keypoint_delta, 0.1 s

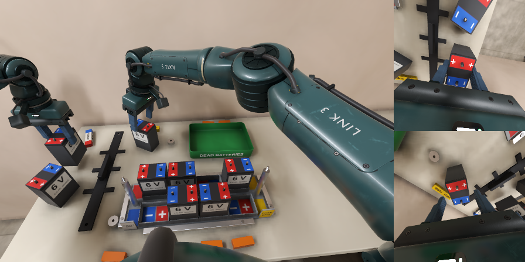R -182 367 457, -22 97 8, -43 -2 -90, 67. L -395 367 367, 0 100 -1, -100 0 -4, 47. Base. Head -10 42. Camera 486, 0 67 74, 100 0 0

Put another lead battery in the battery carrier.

R500525499500500500500500500 L508445494510500500490500504 B500500500
